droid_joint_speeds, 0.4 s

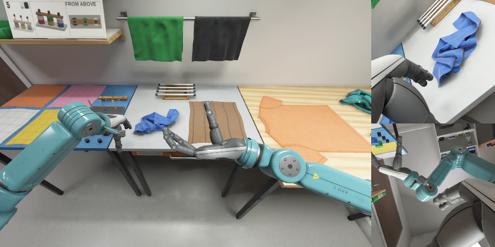R joints 49 50 -60 134 -69 3 5, 433 -5 1051, 69 56 45, -46 83 -32, 96, tips 15 -12 123, 21 106 124, 4 106 125. L joints 44 41 -33 116 31 -88 41, 539 241 852, 0 0 -100, -100 0 0, 96, tips 15 12 123, 21 -106 124, 4 -106 125. Torso joints 232. Base. Head 0 45. Camera 181 0 1288, 71 0 -71, 0 -100 0

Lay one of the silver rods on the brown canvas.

[-0.07, -0.56, 0.11, -0.27, 0.86, -1.27, 0.67, 0.00, 0.000, 0.000, 0.000, 0.000, 0.000, 0.000, 0.000, 0.000, 0.000, 0.00, 0.00, 0.00, 0.00, 0.00, 0.00, 0.00, 0.00, 0.000, 0.000, 0.000, 0.000, 0.000, 0.000, 0.000, 0.000, 0.000, 0.001, 0.000, 0.000, 0.000, 0.00, 0.00]
